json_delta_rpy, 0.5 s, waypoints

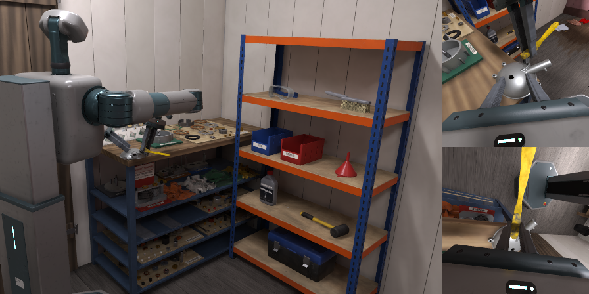R 576 81 917, -33 13 -94, -92 16 35, 21. L 559 188 906, 47 -60 -65, -78 -62 1, 58. Base. Camera -823 -1151 1470, 84 47 -28, 50 -86 4

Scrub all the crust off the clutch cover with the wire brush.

{"right": {"position": {"x": 4.0, "y": 23.8, "z": 0.8}, "rotation": {"roll": -0.4, "pitch": 0.2, "yaw": 0.2}, "grip": 0.00}, "left": {"position": {"x": -0.4, "y": 1.7, "z": -13.7}, "rotation": {"roll": 1.2, "pitch": 1.0, "yaw": 0.3}}, "base": {"forward": 0.0, "left": -0.1, "turn_left": 0.0}}
